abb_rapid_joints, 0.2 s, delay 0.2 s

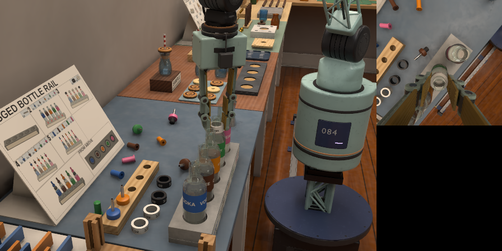R joints 28 31 98 0 50 -58, 704 -365 177, 0 0 -100, -50 87 0, 39. Torso joints 21. Base. Camera 1703 -175 665, -87 -23 -44, -26 97 0
MoveAbsJ [28.4,31.3,98.5,-0.2,50.2,-58.1], vmax, fine, tool0;
g_MoveTo 39.1;
Set_torso [21.1];
Set_base [0.0,0.0,0.0];

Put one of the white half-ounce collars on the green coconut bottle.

g_MoveTo 61.4;
Set_base [-0.1,0.0,0.0];
